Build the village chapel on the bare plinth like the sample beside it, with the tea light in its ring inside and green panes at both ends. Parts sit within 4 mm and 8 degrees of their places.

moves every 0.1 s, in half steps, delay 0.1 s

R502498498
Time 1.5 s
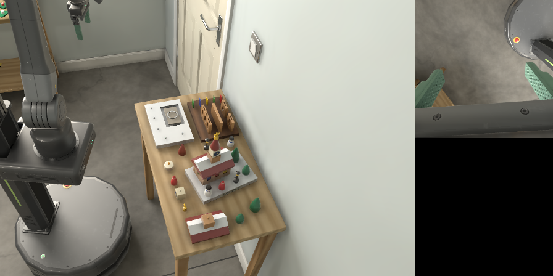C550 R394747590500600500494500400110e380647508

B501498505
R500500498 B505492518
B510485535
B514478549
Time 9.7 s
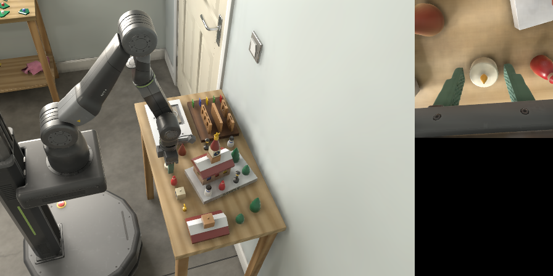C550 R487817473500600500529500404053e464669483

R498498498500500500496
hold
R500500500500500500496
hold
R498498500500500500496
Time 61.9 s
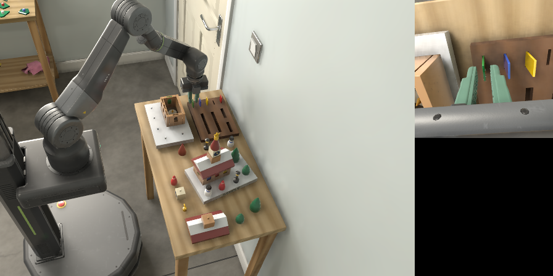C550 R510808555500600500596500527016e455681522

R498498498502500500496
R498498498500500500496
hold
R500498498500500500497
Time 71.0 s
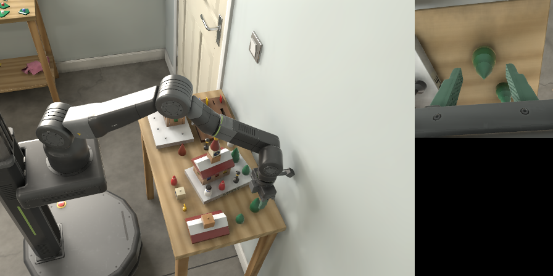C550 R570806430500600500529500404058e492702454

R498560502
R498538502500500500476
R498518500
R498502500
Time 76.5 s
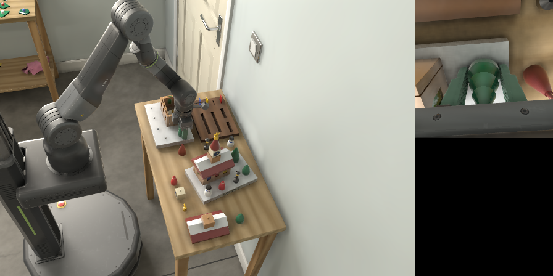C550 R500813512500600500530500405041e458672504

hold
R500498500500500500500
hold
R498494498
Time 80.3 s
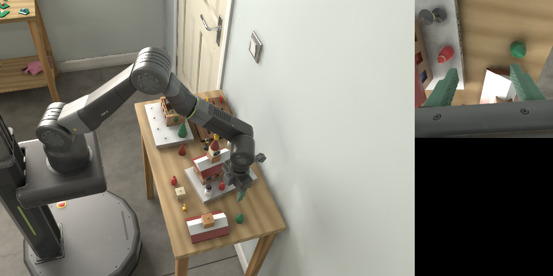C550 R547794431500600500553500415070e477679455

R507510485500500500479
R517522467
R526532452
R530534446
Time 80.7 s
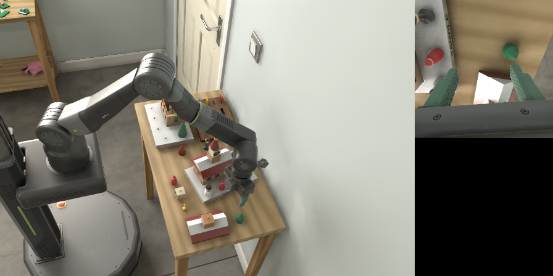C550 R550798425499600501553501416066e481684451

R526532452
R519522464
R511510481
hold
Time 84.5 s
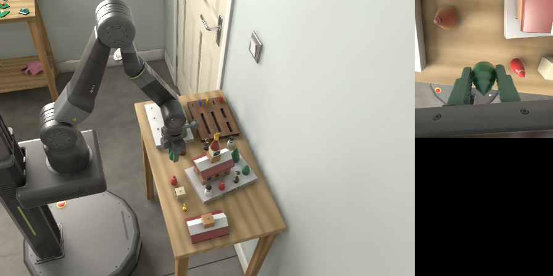C550 R491800475500600499549499413031e450658480

R468514611
R472520602
R480528576
R488530549
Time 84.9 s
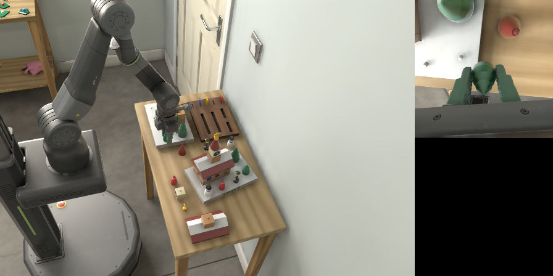C550 R483804500500600499548499412031e447661497

R496518522
R498504506
hold
R500500498
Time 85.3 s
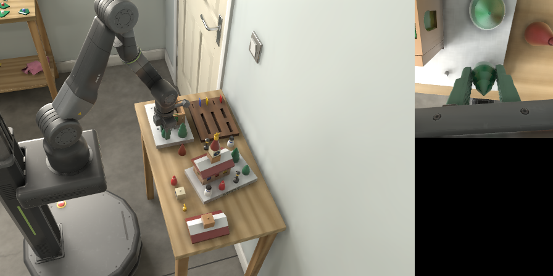C550 R482808505500600500548500412031e448663500

hold
R498504498
R496508498
R498510500
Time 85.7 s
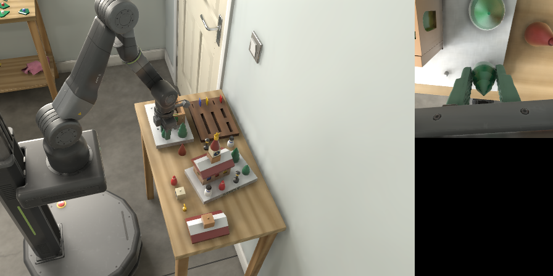C550 R482808505500600500548500412031e448664501

R498508500
R498506498
R498508498
R500510498
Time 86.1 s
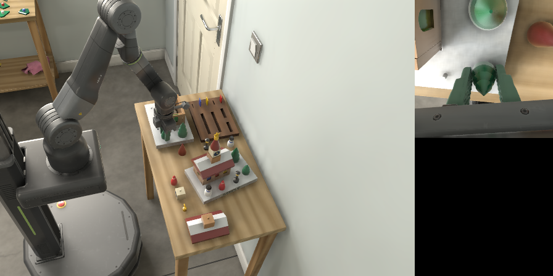C550 R482811505500600500548500412031e450665502

R500512498
R498510500
hold
hold
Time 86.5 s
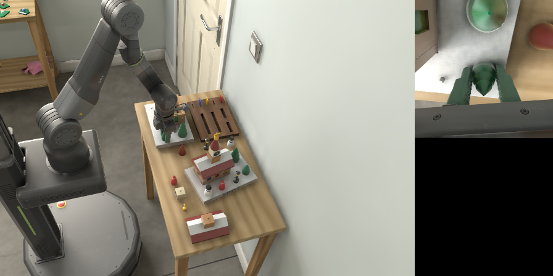C550 R482813505500600500548500412031e452667503

R498498500500502500513
hold
hold
hold
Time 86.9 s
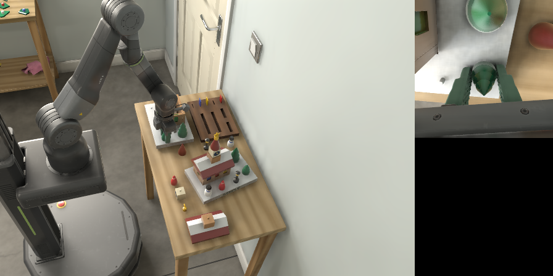C550 R482813505500600500547500412044e451667503

R498494498
R498472498
R500444498500498500494
R506418498500494500500
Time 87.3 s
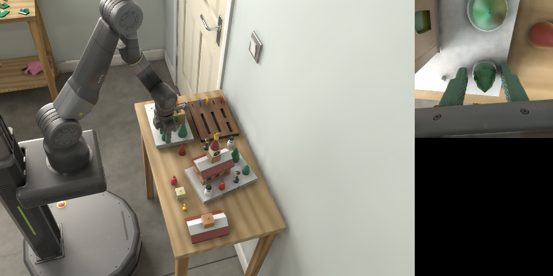C550 R482809505500600500548500412044e447662500

R520408494500488500500
R551430490500476500500
R585464485500460500500
R605498484500448500500
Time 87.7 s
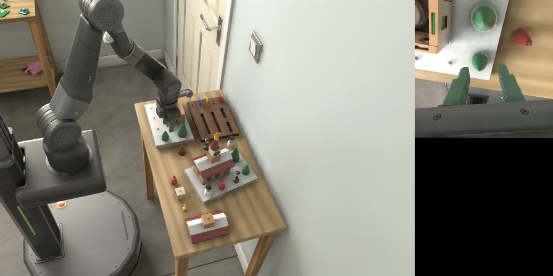C550 R490792504500600500560500420038e442657491

R611520481500440500500
R609530482500442500500
R603528482500450498500
R581522486500466498500
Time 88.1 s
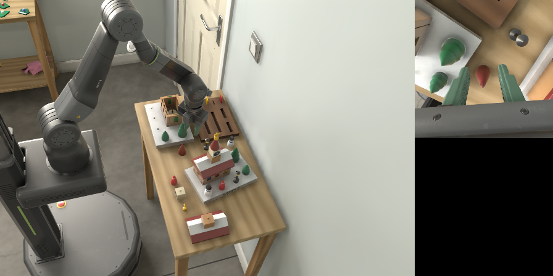C550 R514797500499600500588501452038e459667491

R555516490500482498500
R528508494500492498500
hold
R498498500
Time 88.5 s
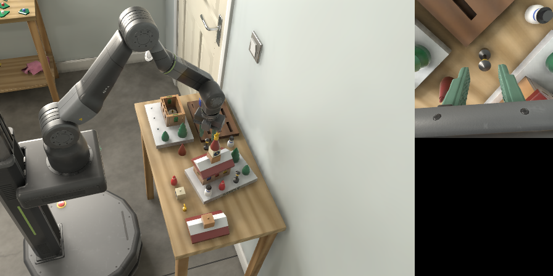C550 R525800498500600500593500464038e464671491

hold
R498504500
R498526500
R498552502
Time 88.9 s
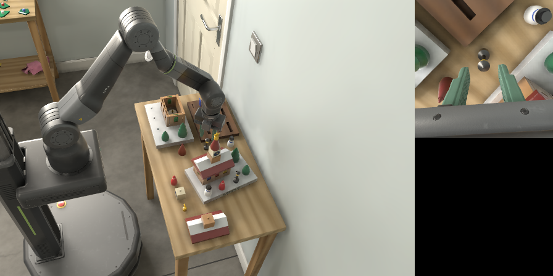C550 R525801498500600500593500464038e466673491

R498566502
R498568500
R498552498
R498534498500500500476
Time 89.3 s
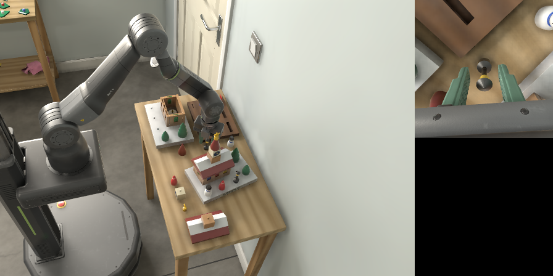C550 R525815498500600500593500464038e473681495

R498516500
R498504500
hold
hold
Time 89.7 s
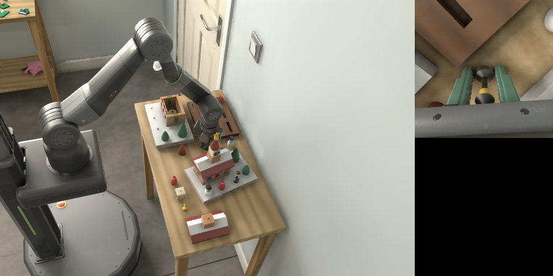C550 R525819499500600500593500464021e474682495

hold
R498494498500500500492
R490472499
R476450498
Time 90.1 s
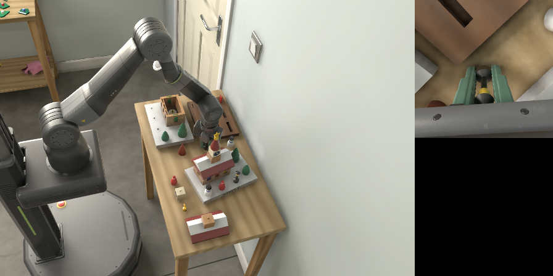C550 R524816498500600500593500464020e472680495

R444440496
R411442493500498500500
R392448498
R386456507
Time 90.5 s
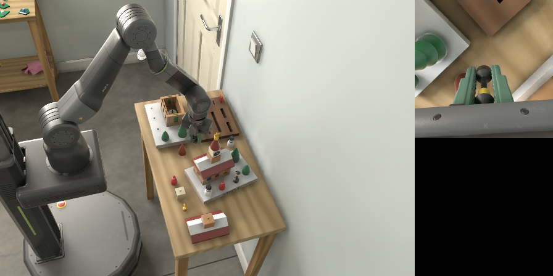C550 R507804498501600500593500464020e458667492

R390460525500498502500
R395462544500496502500
R405468564
R415482571500498500500
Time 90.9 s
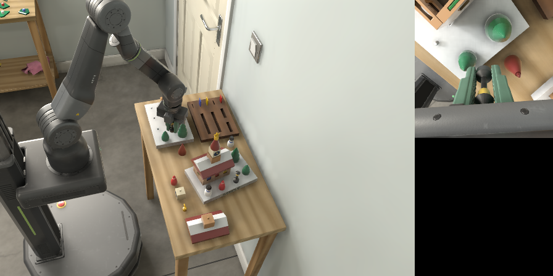C550 R484796507500600500594500466020e440657495

R433516561
R453548546
R476562526
R493556511
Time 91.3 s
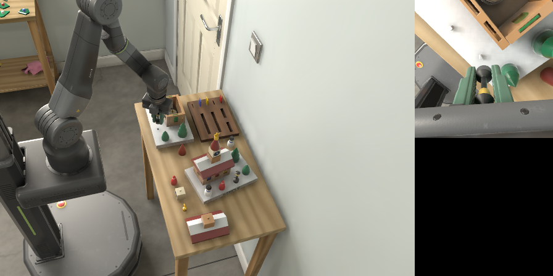C550 R473804517500600500594500467020e438660505

R498534500
hold
hold
hold
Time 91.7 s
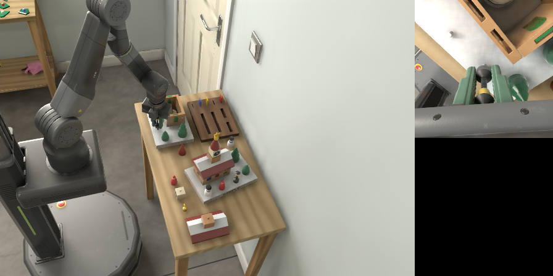C550 R473808517500600500594500467020e441663508

hold
hold
R500498498
R502500496
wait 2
R498498500
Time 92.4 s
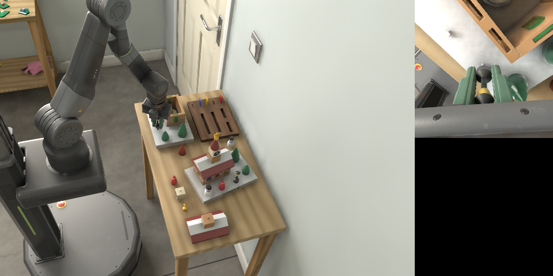C550 R473808517500600500594500467020e441663508

hold
R500500498
R500506498
R500508500
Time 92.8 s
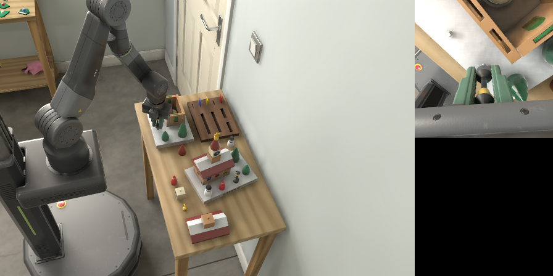C550 R473808517500600500594500467020e442664508

R500508500
R498506498
R498506498
R498510498
